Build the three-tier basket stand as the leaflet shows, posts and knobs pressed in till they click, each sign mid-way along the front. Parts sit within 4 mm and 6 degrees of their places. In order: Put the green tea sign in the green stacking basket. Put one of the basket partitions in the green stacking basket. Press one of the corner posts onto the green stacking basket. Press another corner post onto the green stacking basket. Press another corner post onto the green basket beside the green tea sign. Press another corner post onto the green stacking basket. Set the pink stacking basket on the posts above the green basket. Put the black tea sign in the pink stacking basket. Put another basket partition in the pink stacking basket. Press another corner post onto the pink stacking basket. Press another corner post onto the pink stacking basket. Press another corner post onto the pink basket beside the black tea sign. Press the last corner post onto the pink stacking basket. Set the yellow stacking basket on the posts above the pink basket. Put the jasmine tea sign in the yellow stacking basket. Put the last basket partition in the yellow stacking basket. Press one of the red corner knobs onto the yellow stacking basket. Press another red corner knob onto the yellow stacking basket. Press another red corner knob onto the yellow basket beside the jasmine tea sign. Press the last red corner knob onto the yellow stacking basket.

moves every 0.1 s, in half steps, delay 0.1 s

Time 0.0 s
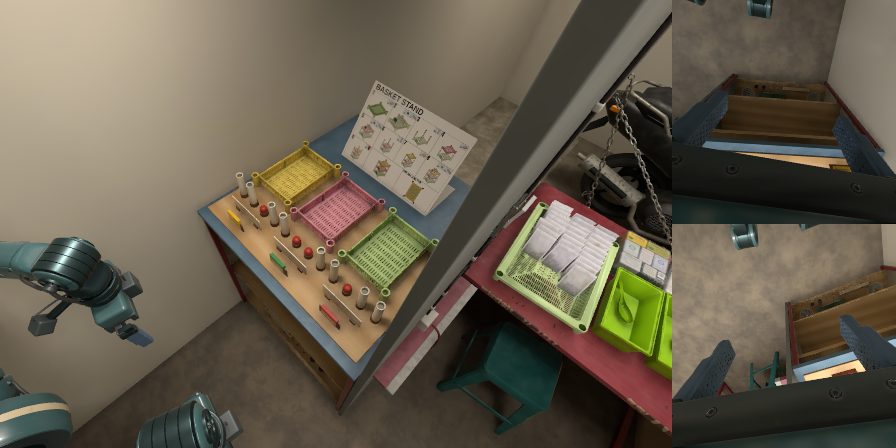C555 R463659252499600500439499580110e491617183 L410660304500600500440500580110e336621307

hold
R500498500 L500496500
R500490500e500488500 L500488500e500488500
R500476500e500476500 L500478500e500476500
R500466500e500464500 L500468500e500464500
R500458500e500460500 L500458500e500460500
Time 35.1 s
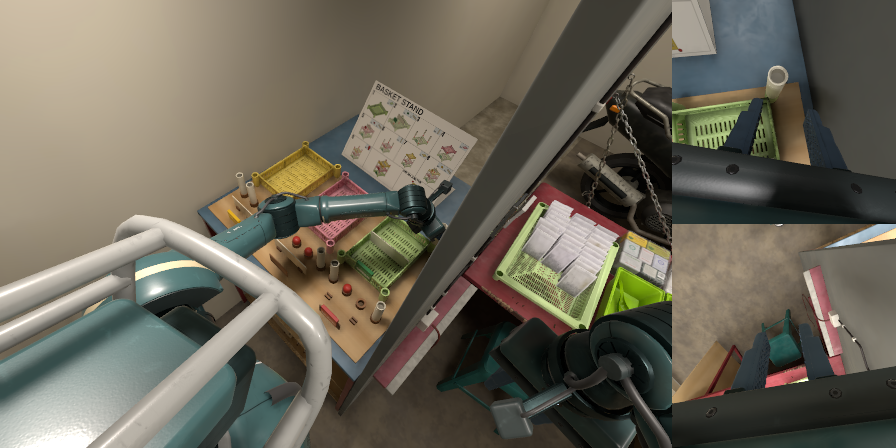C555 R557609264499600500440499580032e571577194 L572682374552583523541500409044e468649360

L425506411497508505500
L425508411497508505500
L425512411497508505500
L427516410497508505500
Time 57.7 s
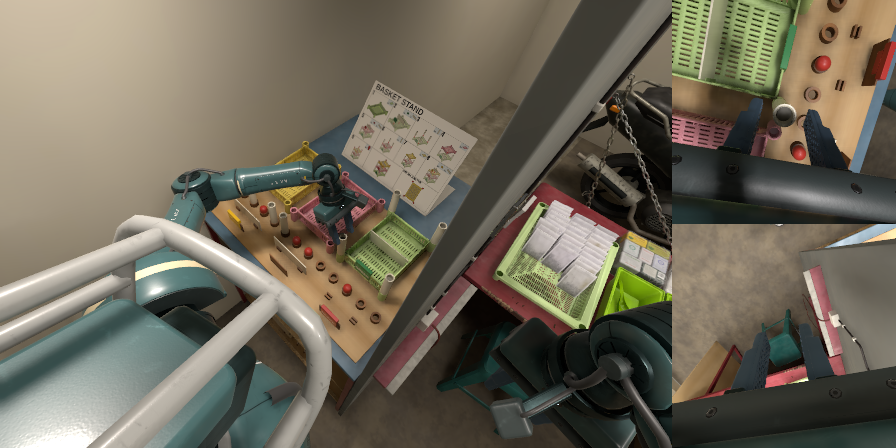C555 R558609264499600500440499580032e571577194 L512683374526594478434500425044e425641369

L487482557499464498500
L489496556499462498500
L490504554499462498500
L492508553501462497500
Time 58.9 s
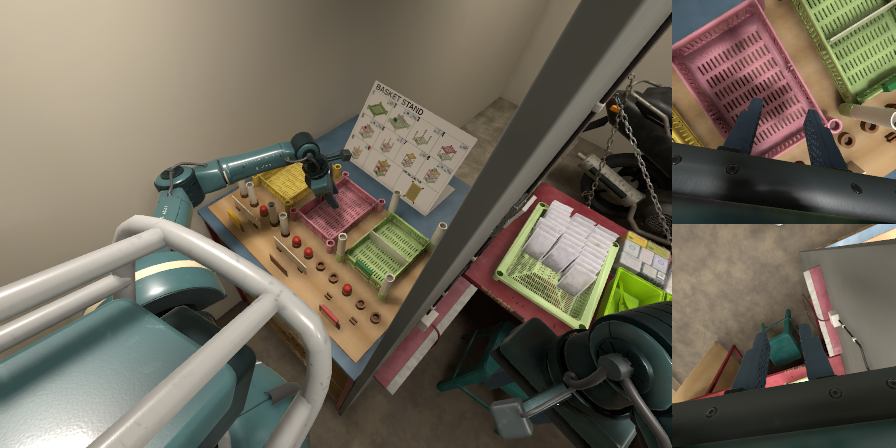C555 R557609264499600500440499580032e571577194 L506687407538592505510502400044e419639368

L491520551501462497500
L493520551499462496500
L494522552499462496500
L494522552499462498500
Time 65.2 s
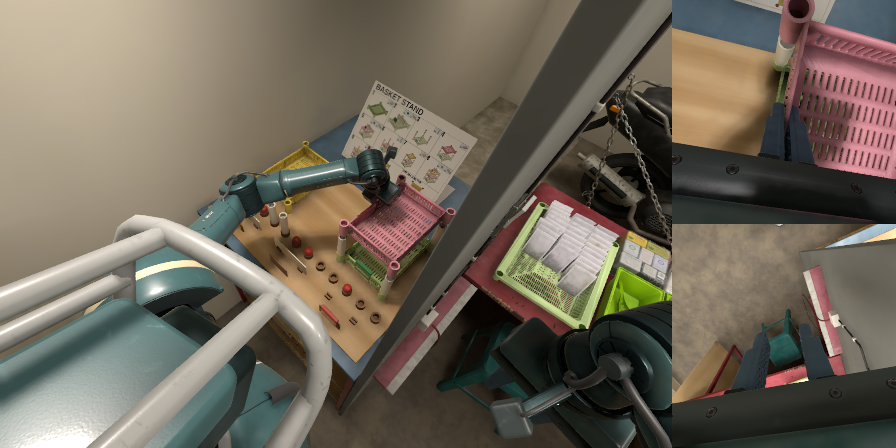C555 R558609264499600500440499580032e571577194 L540679399530591530571500429002e452643368

L500516500
L500520500
L500520500
L498520501498500501500
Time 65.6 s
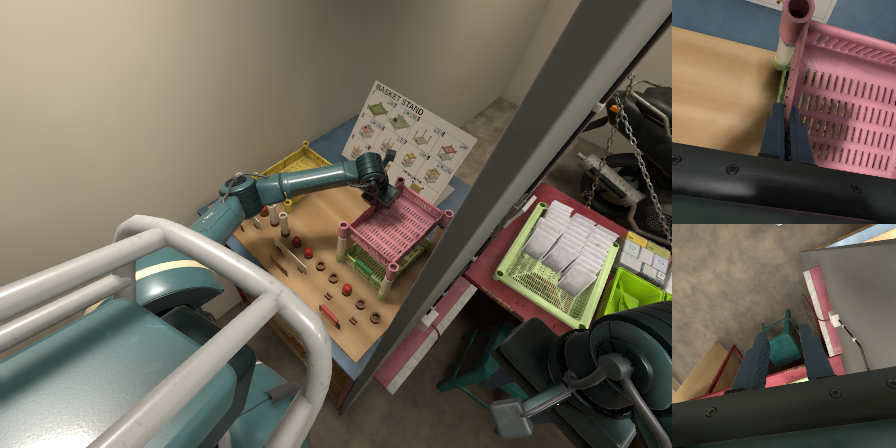C555 R558609264499600500440499580032e571577194 L540682399530591530571500429002e452645367

hold
hold
hold
L500500500
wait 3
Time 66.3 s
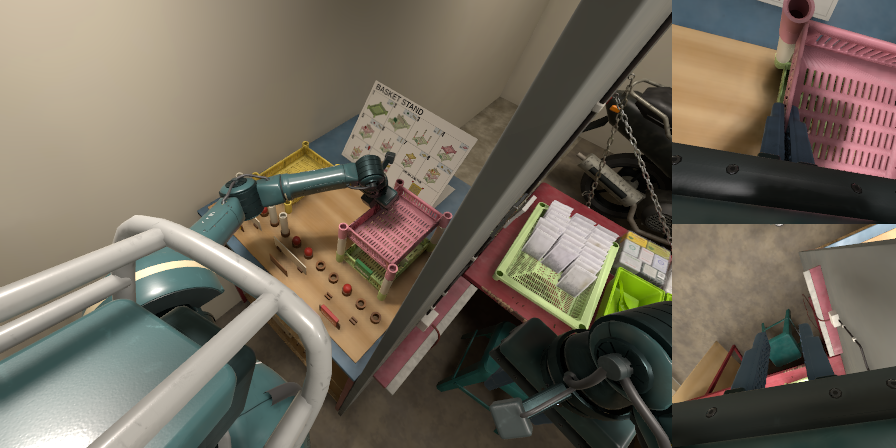C555 R558609264499600500440499580032e571577194 L540683399529591529571500430002e452645367

L500502500500500500529
hold
hold
hold
L500498500
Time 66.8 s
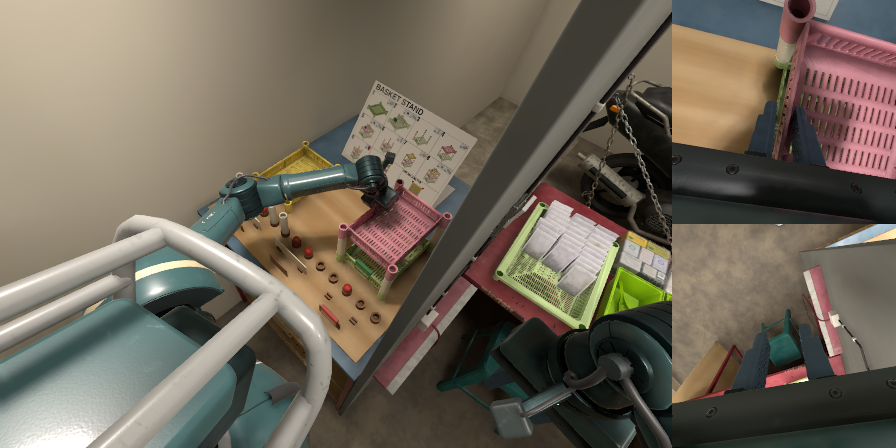C555 R558609264499600500440499580032e571577194 L540684399529591530571500430026e452645367

hold
hold
L500480500
L499454498
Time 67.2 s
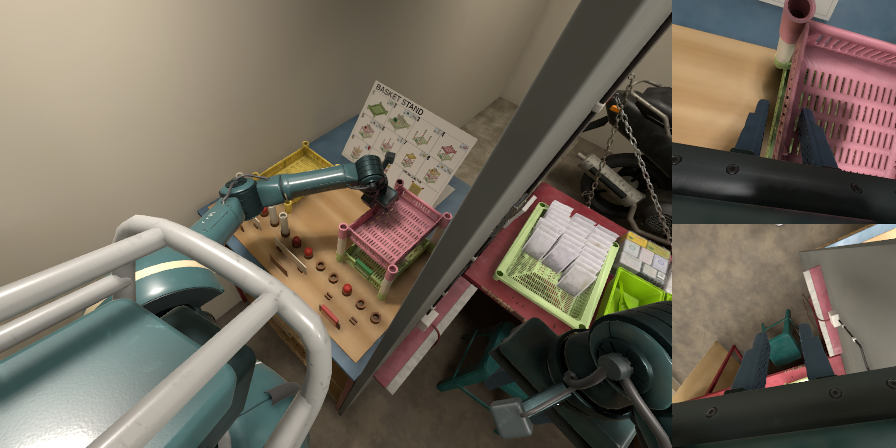C555 R558609264499600500440499580032e571577194 L540682399529591529571500430031e452644367

L490428488500502500500
L477418474500504500500
L464420455501514502500
L455434439501524502500
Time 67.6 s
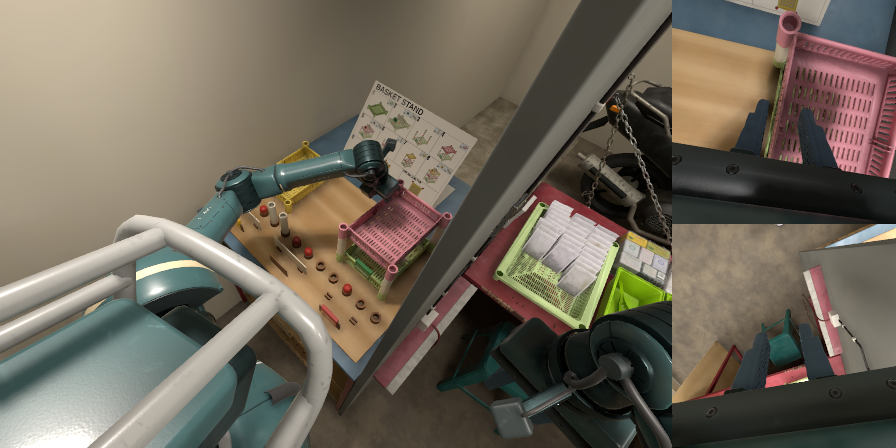C555 R558609264499600500440499580032e571577194 L537667394530591528568500427031e449639370

L453458431501532502500
L457482432499536504500
L462500434499540504500
L465512438499540503500
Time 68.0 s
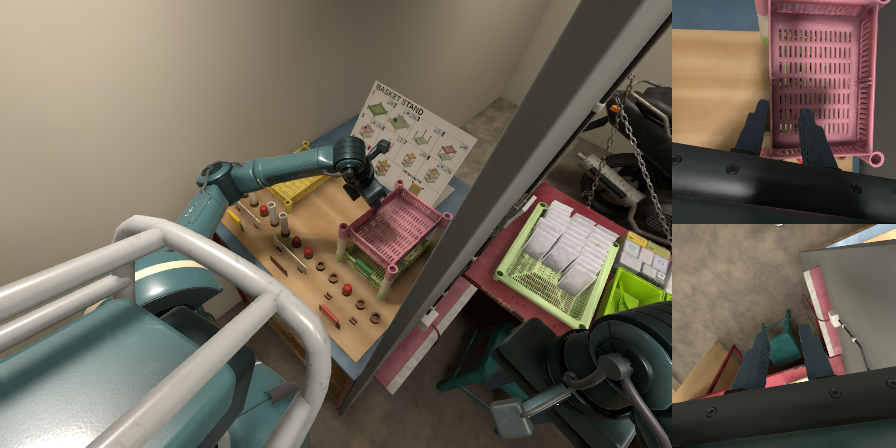C555 R557609264499600500440499580032e571577194 L528661380535591521548501412031e439637371

L468522439499538503500
L469526443499538503500
L472530444499538503500
L472532446499538503500
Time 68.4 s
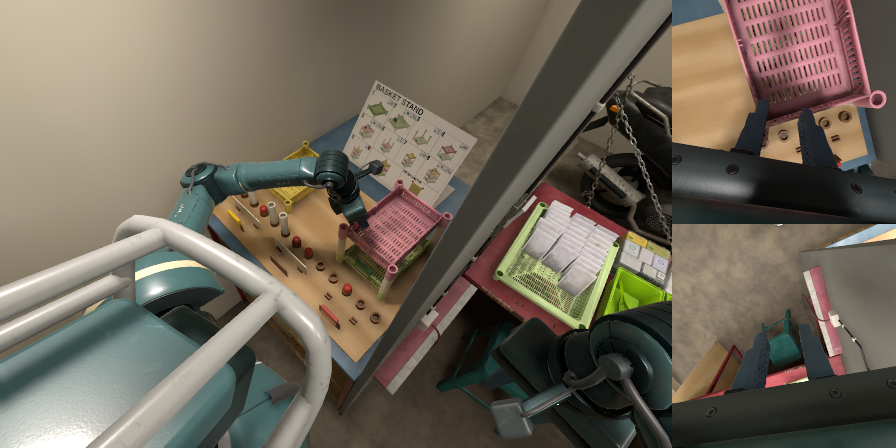C555 R558609264499600500440499580032e571577194 L522665368538592510522502403031e430638370

L474536445501538504500
L475538447501538504500
L474540445499538503500
L473542448499538503500
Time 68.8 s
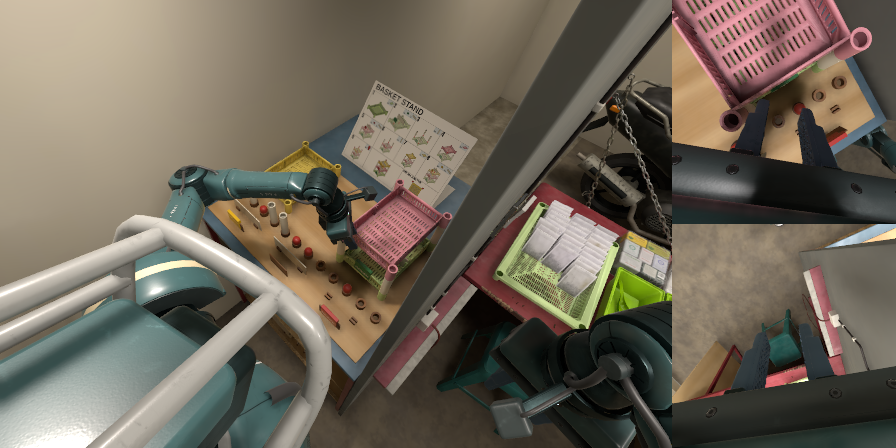C555 R558609264499600500440499580032e571577194 L517673357538593500495502400031e424639369

L473542448499538503500
L475544447501538502500
L477544447501538502500
L475546447501538502500
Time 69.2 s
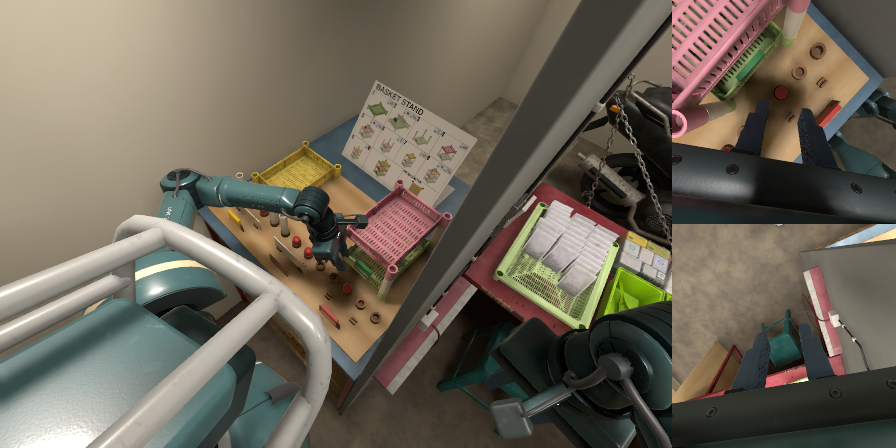C555 R558609264499600500440499580032e571577194 L511682346535593490468502405031e420641368

L475550447499538503500
L476552445499538503500
L478558444499538503500
L482564443501538502500
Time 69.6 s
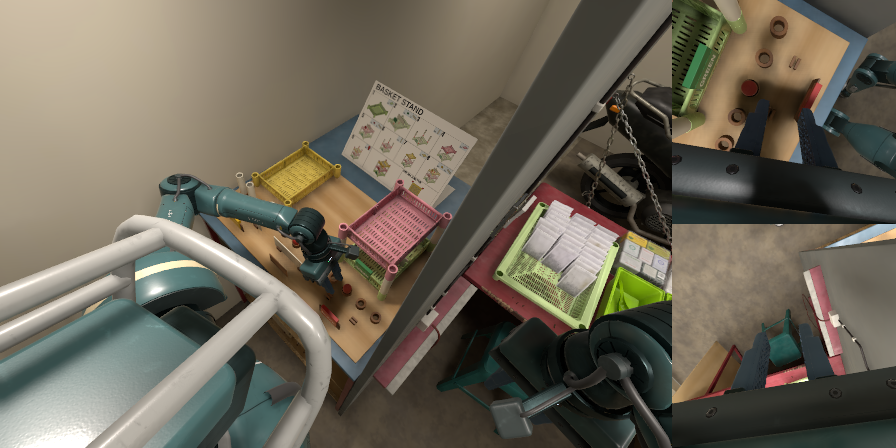C555 R557609264499600500440499580032e571577194 L507693334529594481443501418031e419645366

L487576447501530502500
L497584457500522500500
L500578475500512500500
L501564491
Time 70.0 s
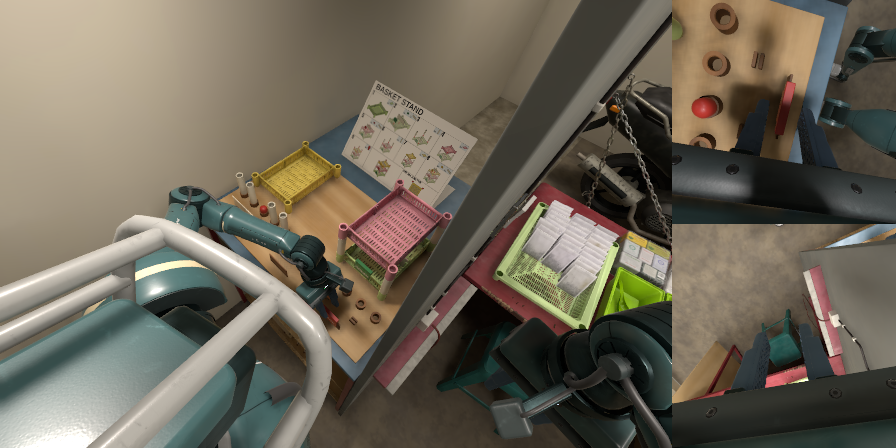C555 R558609264499600500440499580032e571577194 L505710325524594476430500429031e421652364

L499540498
L500516500
hold
hold
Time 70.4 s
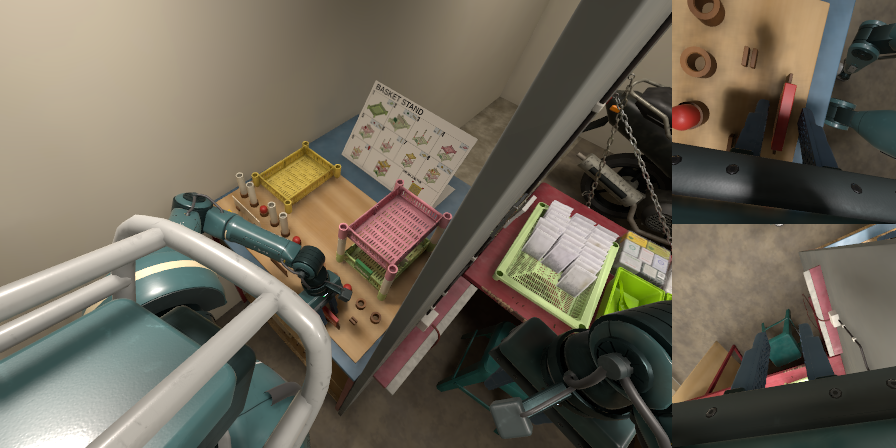C555 R558609264499600500440499580032e571577194 L505715325524594476430500429031e421654363

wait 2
L501500502500500500468
hold
L503500501
hold
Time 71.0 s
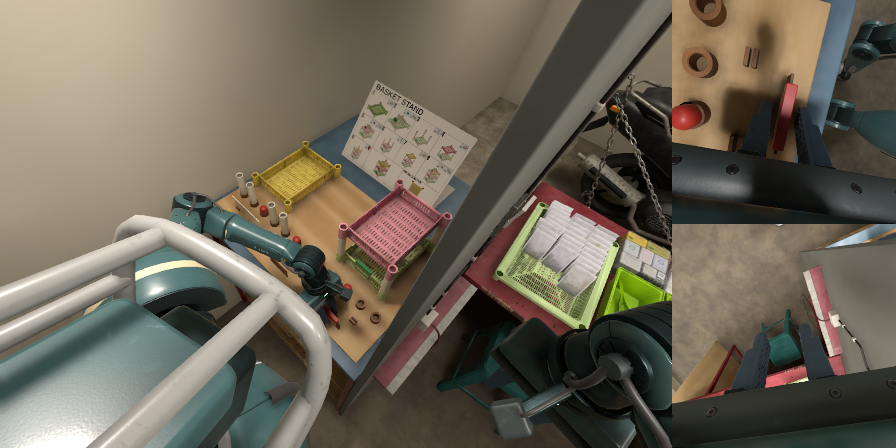C555 R558609264499600500440499580032e571577194 L505715326524594476430500429015e421654363

hold
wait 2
L500496500
L498474501
L499448503
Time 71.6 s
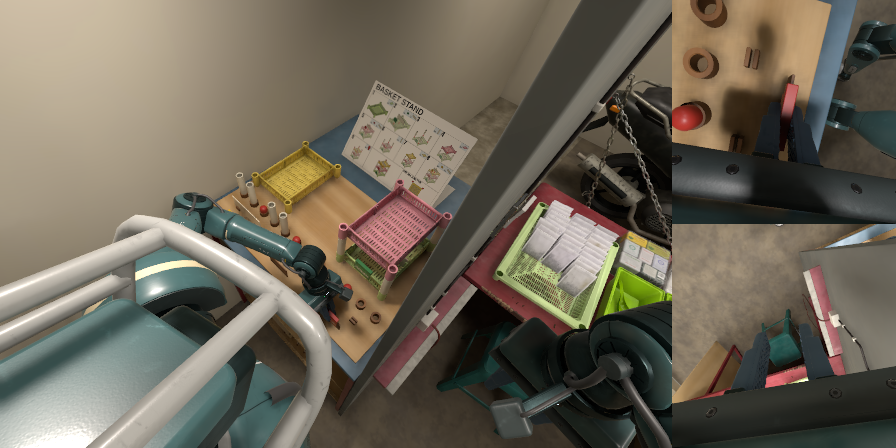C555 R558609264499600500440499580032e571577194 L505714326524594476430500429009e421654363

L501422504
L504408507
L510404518
L518406530
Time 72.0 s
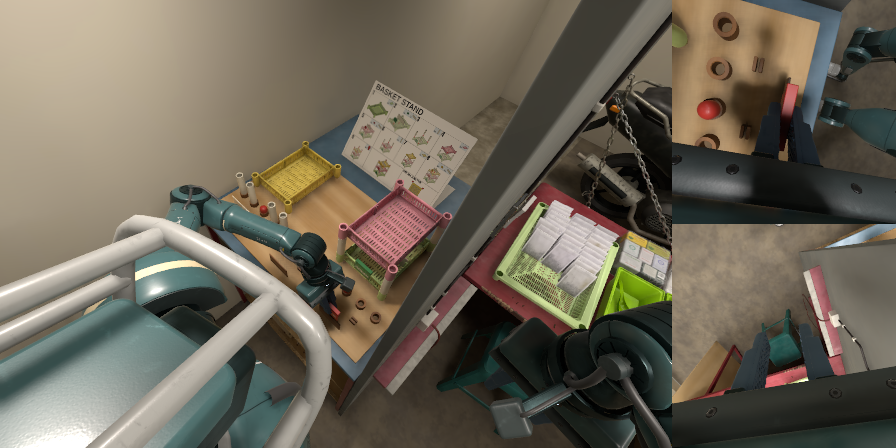C555 R558609264499600500440499580032e571577194 L506697327525594476430501429009e423648366

L528412541
L535418550501502502500
L540424559
L544432566
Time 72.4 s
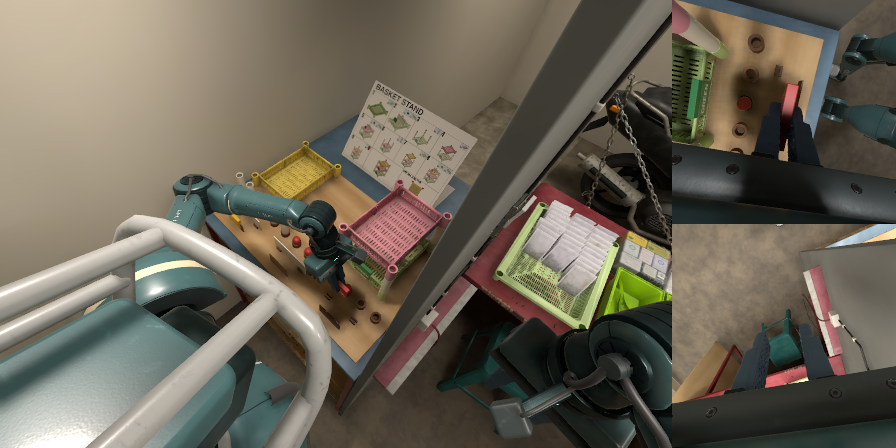C555 R557609264499600500440499580032e571577194 L512679336524594476430500429009e429643369

L548438571
L550446572
L550456572
L547470569
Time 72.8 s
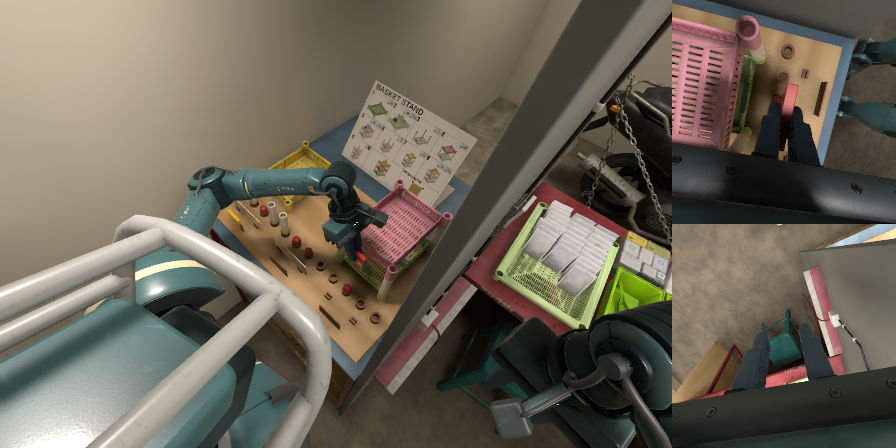C555 R557609264499600500440499580032e571577194 L522667351524594475429499429009e440639371

L534502548
L519528526
L505530509
hold
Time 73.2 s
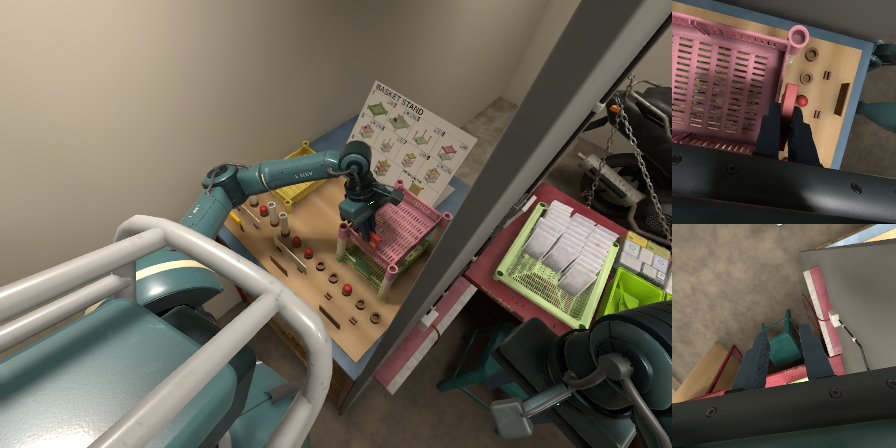C555 R558609264499600500440499580032e571577194 L528668359524594476430499429009e443640370

L500502500
hold
hold
L504504499
L505506496
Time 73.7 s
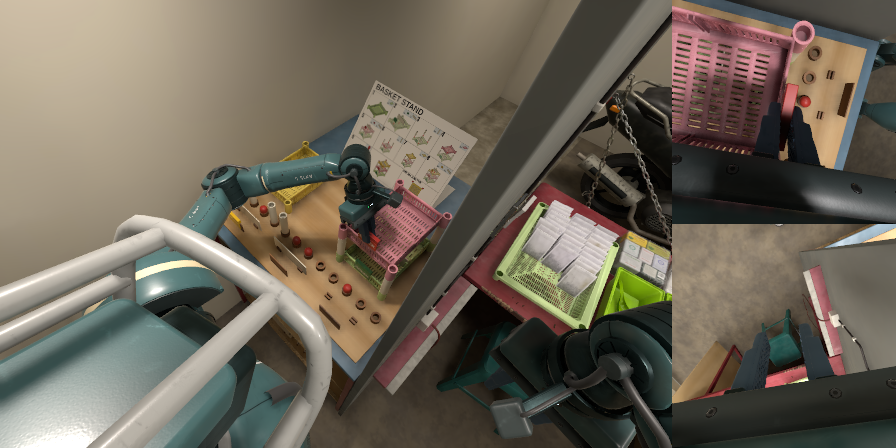C555 R557609264499600500440499580032e571577194 L528669359524594476430500429009e443640370

L505510496
L503510497
L502512499
L501512502
